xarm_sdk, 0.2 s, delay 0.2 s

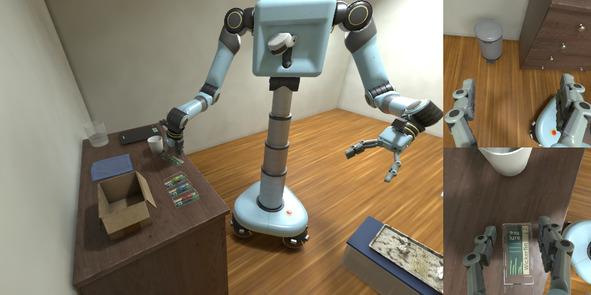R 391 -480 19, -19 -37 -91, -88 47 -1, 60. L 487 261 126, 43 -61 -66, -74 -66 13, 104. Camera 1094 -26 514, -83 -24 -50, -26 96 -4
right.set_servo_cartesian([391.2, -480.3, 19.1, -179.3, -24.7, -118.3])
right.set_gripper_position(490)
left.set_servo_cartesian([486.7, 261.3, 126.4, 169.1, -47.6, -40.1])
left.set_gripper_position(850)

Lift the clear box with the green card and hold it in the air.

right.set_servo_cartesian([391.5, -480.4, 18.9, -179.2, -24.7, -118.3])
right.set_gripper_position(317)
left.set_servo_cartesian([486.7, 261.1, 126.4, 169.1, -47.6, -40.1])
